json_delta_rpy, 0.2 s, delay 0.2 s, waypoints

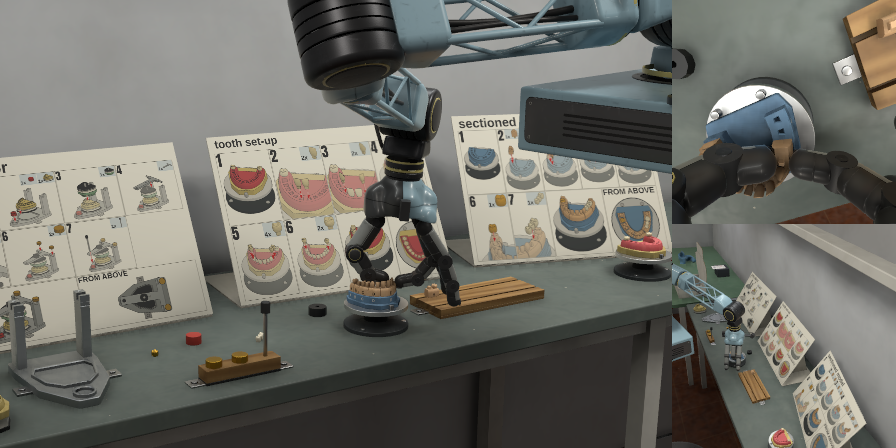R 491 103 68, 6 6 -100, -67 -73 -8, 8, tips 0 -18 158, 30 95 176, 0 14 160, -30 96 176. Camera -631 1381 600, 68 -69 -25, -71 -70 1

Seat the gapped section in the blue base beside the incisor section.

{"arm": {"position": {"x": 0.0, "y": 0.0, "z": -2.0}, "grip": 0.08, "thumb": {"thumb_x": 0.0, "thumb_y": -2.4, "thumb_z": -0.5}, "index": {"index_x": 0.0, "index_y": 0.8, "index_z": -0.5}, "middle": {"middle_x": 0.0, "middle_y": 2.8, "middle_z": -0.3}, "ring": {"ring_x": 0.0, "ring_y": -0.4, "ring_z": 0.2}}}
